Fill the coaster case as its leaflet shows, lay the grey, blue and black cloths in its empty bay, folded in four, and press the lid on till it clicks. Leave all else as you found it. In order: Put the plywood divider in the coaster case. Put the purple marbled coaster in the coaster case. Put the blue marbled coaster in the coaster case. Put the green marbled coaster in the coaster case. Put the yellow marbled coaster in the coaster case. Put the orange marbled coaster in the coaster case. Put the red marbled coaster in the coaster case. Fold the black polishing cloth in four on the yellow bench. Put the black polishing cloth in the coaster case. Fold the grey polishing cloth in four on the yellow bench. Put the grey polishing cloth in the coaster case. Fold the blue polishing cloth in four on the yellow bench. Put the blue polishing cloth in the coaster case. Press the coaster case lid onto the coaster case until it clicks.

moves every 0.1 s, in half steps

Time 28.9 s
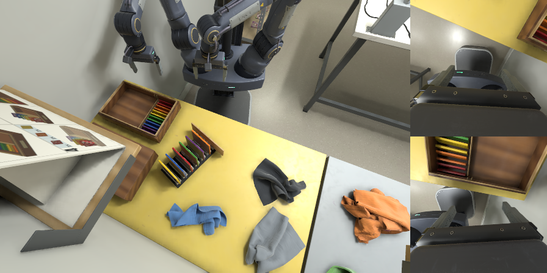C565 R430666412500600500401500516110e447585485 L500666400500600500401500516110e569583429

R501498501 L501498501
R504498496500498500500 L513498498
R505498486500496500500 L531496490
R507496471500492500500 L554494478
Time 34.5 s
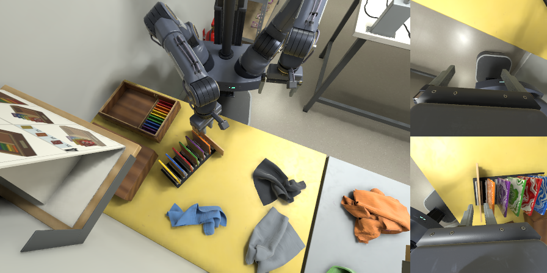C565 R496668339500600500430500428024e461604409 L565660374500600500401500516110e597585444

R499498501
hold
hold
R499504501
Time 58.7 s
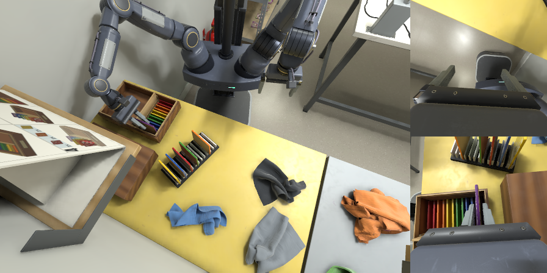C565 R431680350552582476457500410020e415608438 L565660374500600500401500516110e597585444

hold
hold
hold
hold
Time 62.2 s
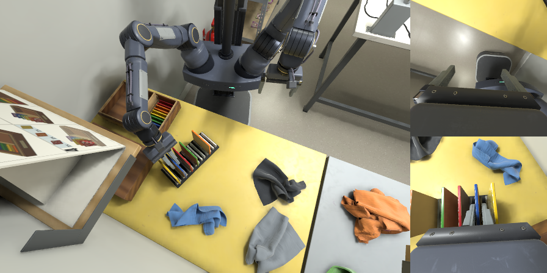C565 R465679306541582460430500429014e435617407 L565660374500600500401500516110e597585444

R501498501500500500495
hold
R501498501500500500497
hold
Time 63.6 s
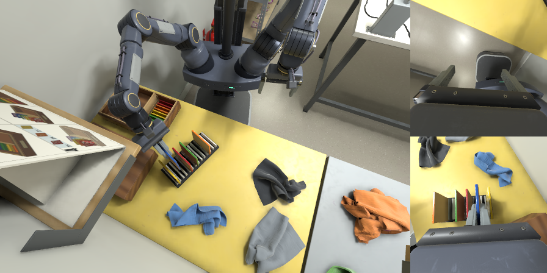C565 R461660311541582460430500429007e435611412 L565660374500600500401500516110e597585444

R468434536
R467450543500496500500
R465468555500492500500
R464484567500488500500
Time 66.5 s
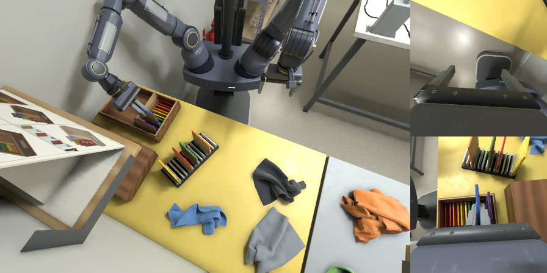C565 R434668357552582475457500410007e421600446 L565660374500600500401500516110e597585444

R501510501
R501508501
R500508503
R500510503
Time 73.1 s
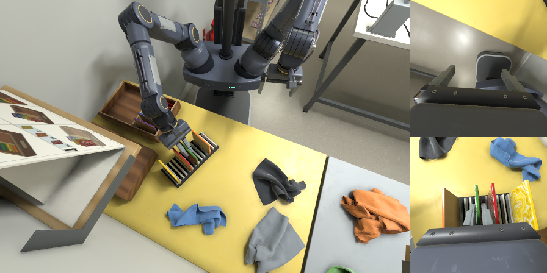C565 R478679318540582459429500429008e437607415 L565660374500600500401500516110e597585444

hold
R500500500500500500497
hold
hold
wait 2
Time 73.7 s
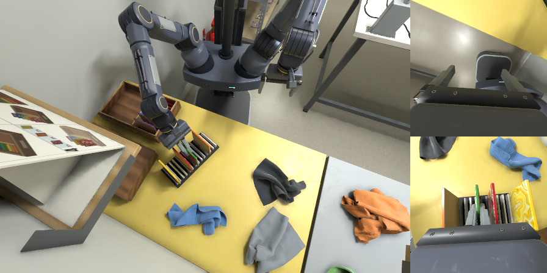C565 R478679318540582460429500429007e437607415 L565660374500600500401500516110e597585444

R500482503
R500464503
R495442506
R488428513
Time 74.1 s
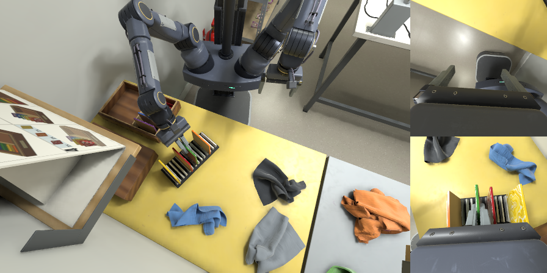C565 R478673319540582460429500429007e438605417 L565660374500600500401500516110e597585444

R479422524
R474426530
R469432532
R467432535499498499500
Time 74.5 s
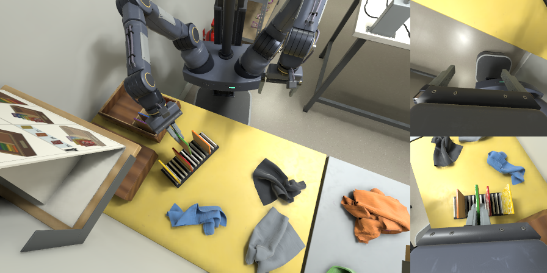C565 R472657325540582459429500429007e437600425 L565660374500600500401500516110e597585444

R463450542500494500500
R458470551500490500500
R451488558500486500500
R449494564500484500500
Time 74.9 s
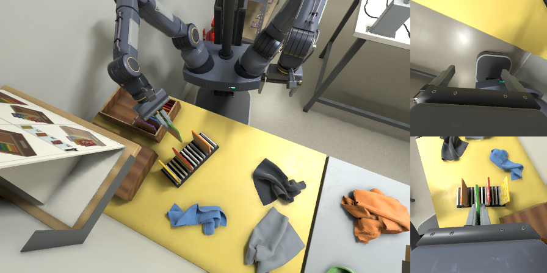C565 R462651335543582462435500424007e433596434 L565660374500600500401500516110e597585444

R447498566500484500500
R447498566500484500500
R447500566500484500500
R449500564500482500500
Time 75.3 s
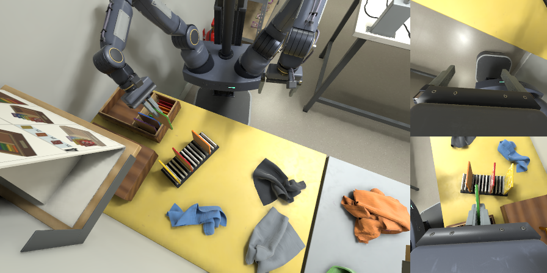C565 R451651348547582467444500417007e429594444 L565660374500600500401500516110e597585444

R449500564500482500500
R447498563500484500500
R449498564500484500500
R451504561500484500500
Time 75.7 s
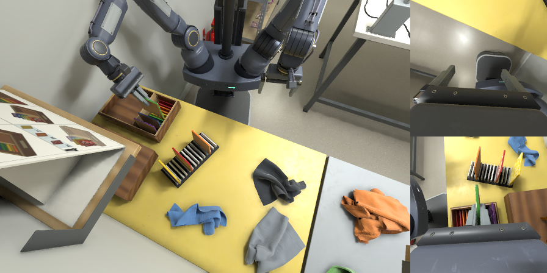C565 R440651361551582473454499411007e428593452 L565660374500600500401500516110e597585443

R469528542500490500500
R487554518
R498560506
R500546503
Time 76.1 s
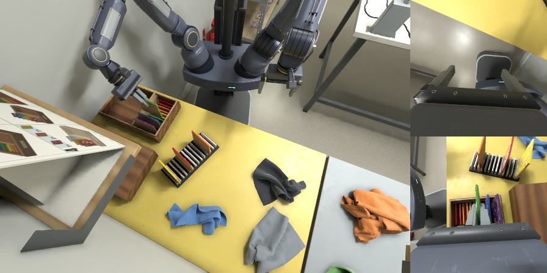C565 R437661364552582475457499410007e427594453 L565660374500600500401500516110e597585443

R500524503
hold
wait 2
R500498500
R501504501501498501500
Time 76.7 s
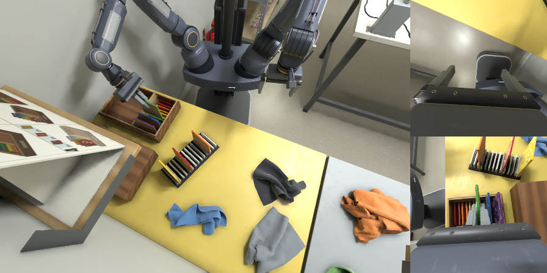C565 R437664364552582475457499410007e426594452 L565660374500600500401500516110e597585443

R501508501
R501510501
R500510503
R500510503
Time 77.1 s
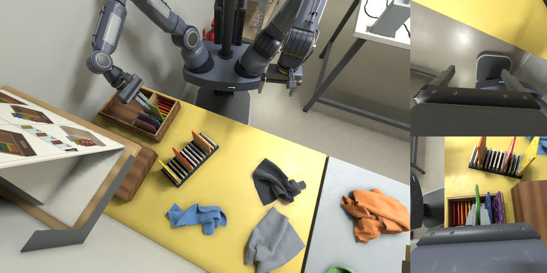C565 R437666364552582476458500409007e426595451 L565660374500600500401500516110e597585443

R501510501
R501510501
R500510503
R500508503
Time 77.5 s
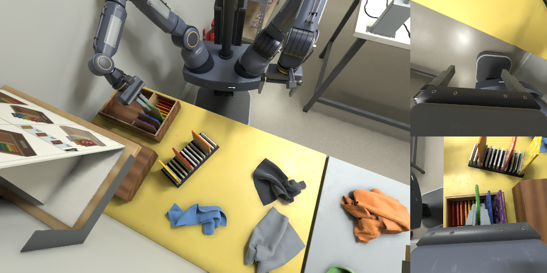C565 R437668365552582476458500409007e425595451 L565660374500600500401500516110e597585443

R501508501
R501510501
R501510501
R500510503
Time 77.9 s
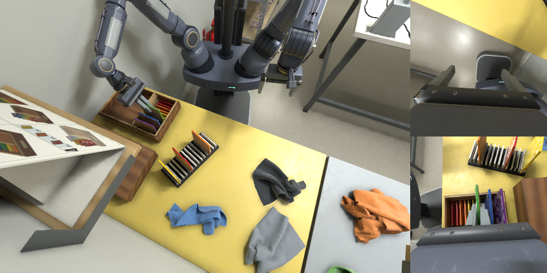C565 R437671364552582476458500409007e424596450 L565660374500600500401500516110e597585443

R501510501
R501510501
R501510501
R499510501
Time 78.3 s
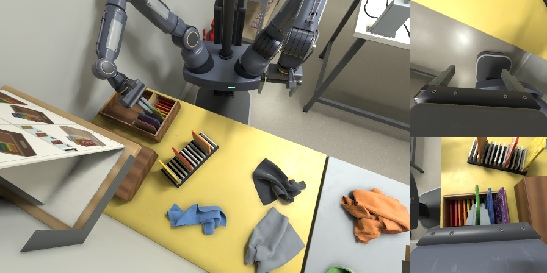C565 R438673364552582476458500409007e424596450 L565660374500600500401500516110e597585443

R499508501
R500508503
R501510501
R501510501
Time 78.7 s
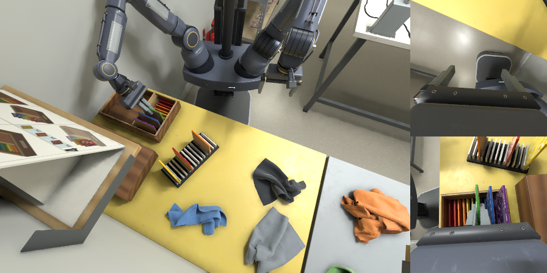C565 R437676364552582476458500409007e423597449 L565660374500600500401500516110e597585443

R501510501
R500510503
R500510503
R500508503
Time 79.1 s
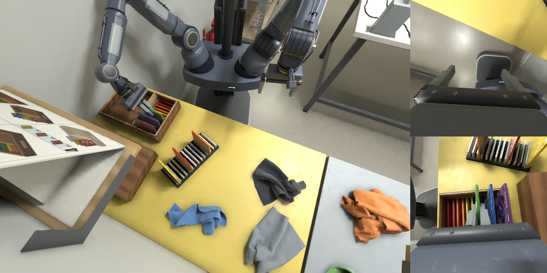C565 R437678365552582476458500409007e423597448 L565660374500600500401500516110e597585443

R501508501
R500510500
R500508500
R501498501
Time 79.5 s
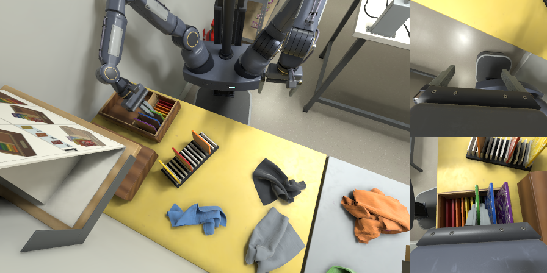C565 R437680364552582476458500409007e422598448 L565660374500600500401500516110e597585443

hold
hold
R500498503
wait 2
R501498501500500500513
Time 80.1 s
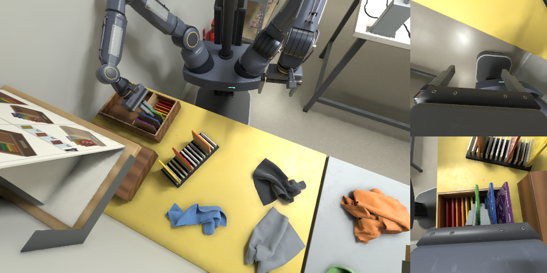C565 R437680365552582476458500409007e422598448 L565660374500600500401500516110e597585443

hold
hold
hold
hold
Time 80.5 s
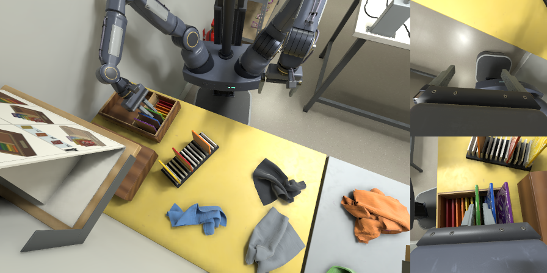C565 R437680364552582476458500409020e422598448 L565660374500600500401500516110e597585443

hold
hold
R499482501
R499462501
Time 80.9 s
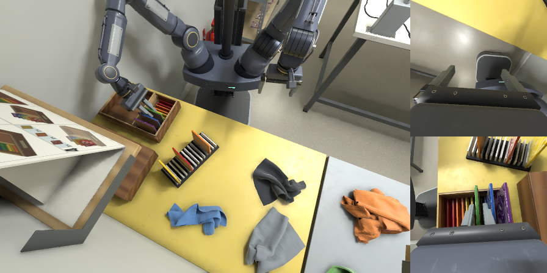C565 R437679364552582476457500409020e422598448 L565660374500600500401500516110e597585443

R501440499
R504432493500502500500
R512452465499506499500
R519480437497512495500
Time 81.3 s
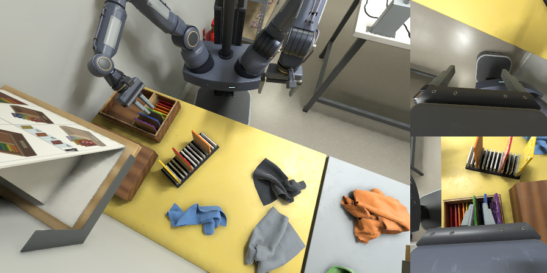C565 R438667362551582474456500410020e425596449 L565660374500600500401500516110e597585443

R521498419497514495500
R520498417497514495500
R522498415496514496500
R522498415494516495500
